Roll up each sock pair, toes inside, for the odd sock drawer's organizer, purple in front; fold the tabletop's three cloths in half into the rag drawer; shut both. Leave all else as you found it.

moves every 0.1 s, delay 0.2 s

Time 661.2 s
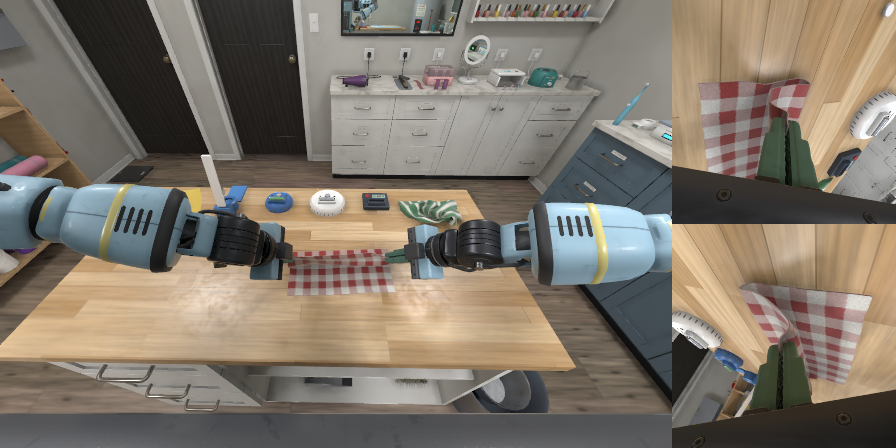C545 R532620338442570542500551414002e623547280 L472619336521584550500449586002e393538292 E500545

R502510492506500500500 L500509492505500500500
R502509494505500500500 L499510493505500500500
R501508495504500500500 L499509494504500500500
R501508495504500500500e504518490 L499509494503500500500
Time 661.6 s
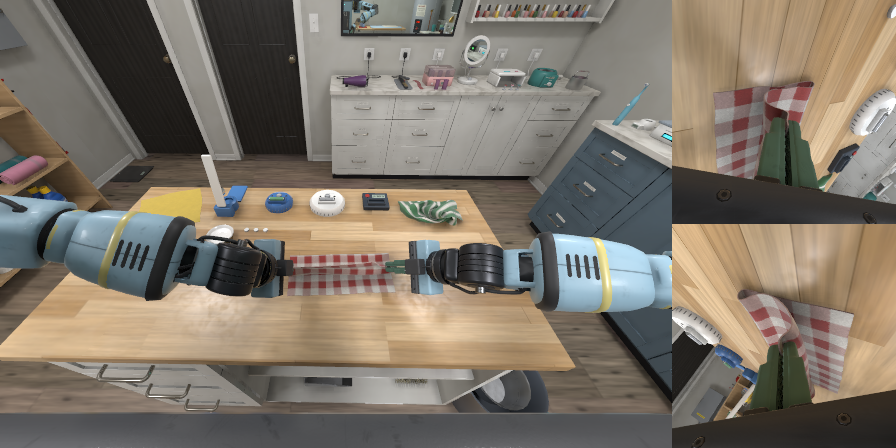C545 R533623335442567547500558418002e626556276 L472623333521580556500442582002e392543292 E500545

R501509495503500500500e504520489 L500509495503500500500
R501509495503501500500 L500508495504500500500
R501508496503501499500 L500507495
R501506497502500499500 L500505496502500500500
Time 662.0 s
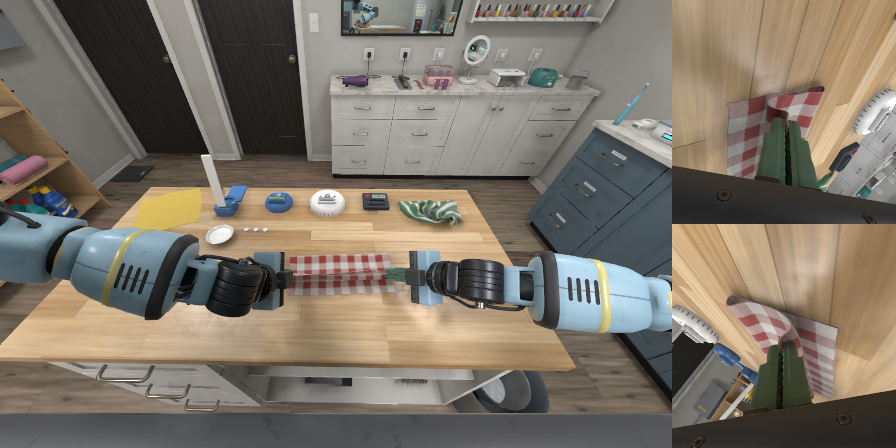C545 R533626333442564550500562421002e628564271 L472627330521577560500438579002e392548291 E500545

R501504498e501509494 L500504498502500501500
R501503499501500500500e501508494
hold
hold
